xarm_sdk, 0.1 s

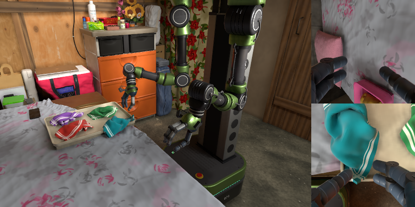R 398 -312 604, 26 -6 -96, 11 -99 9, 30, tips 0 -24 146, 12 23 147, -12 22 146. L 478 288 701, 76 0 -64, -64 -1 -76, 49, tips 0 34 145, 12 -32 146, -12 -33 146. Base. Camera 900 842 1192, -48 -77 -41, -85 53 0
right.set_servo_cartesian([397.8, -312.1, 603.8, 174.7, -14.8, 7.8])
right.set_gripper_position(201)
right.move_thumb(0.0, -24.2, 145.8)
right.move_index(11.5, 22.8, 146.5)
right.move_middle(-11.5, 22.4, 146.4)
left.set_servo_cartesian([478.0, 287.6, 701.4, -130.1, -0.2, -89.8])
left.set_gripper_position(332)
left.move_thumb(0.0, 33.7, 145.0)
left.move_index(11.5, -32.2, 146.2)
left.move_middle(-11.5, -32.9, 146.4)
base.move(0.0, 0.0, 0.0)

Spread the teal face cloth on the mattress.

right.set_servo_cartesian([394.7, -327.9, 587.9, 178.5, -10.9, -2.6])
right.set_gripper_position(203)
right.move_thumb(0.0, -24.5, 145.9)
right.move_index(11.5, 23.5, 146.7)
right.move_middle(-11.5, 22.6, 146.5)
left.set_servo_cartesian([478.0, 287.8, 701.4, -130.1, -0.2, -89.8])
left.set_gripper_position(336)
left.move_thumb(0.0, 33.7, 144.9)
left.move_index(11.5, -32.5, 146.2)
left.move_middle(-11.5, -32.6, 146.2)
